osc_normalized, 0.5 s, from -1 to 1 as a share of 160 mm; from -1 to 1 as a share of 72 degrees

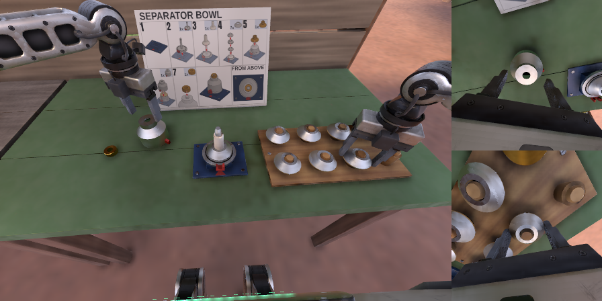R 380 -368 47, 0 0 -100, -50 -87 0, 68. L 512 204 103, 0 0 -100, -40 -92 0, 76. Base. Head -3 52. Camera 115 -3 424, 62 -3 -78, -4 -100 0

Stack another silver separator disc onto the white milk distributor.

[0.018, 0.165, 0.252, 0.000, 0.000, 0.000, -0.07, 0.000, 0.000, 0.000, 0.000, 0.000, 0.000, -0.39, 0.000, 0.000, 0.000, 0.000, 0.000]
